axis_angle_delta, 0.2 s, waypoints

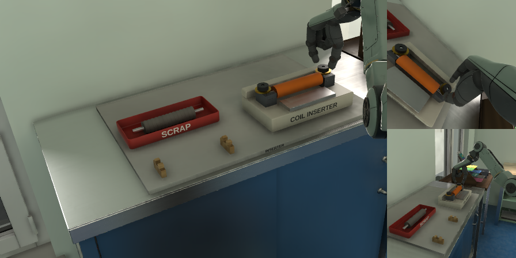R 724 -216 119, 0 -1 -100, 96 26 0, 20, tips 20 29 149, 20 84 150, 8 53 89, -13 48 80. Camera -280 421 644, 82 -22 -52, -31 -95 -9

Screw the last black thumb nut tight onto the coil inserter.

position: 0.0 0.0 0.1; rotation: 0.03 0.02 1.00 19.0; gripper: 2.0; thumb: 0.0 0.0 0.0; index: 0.0 0.0 0.0; middle: 0.0 0.0 0.0; ring: 0.0 0.0 0.0
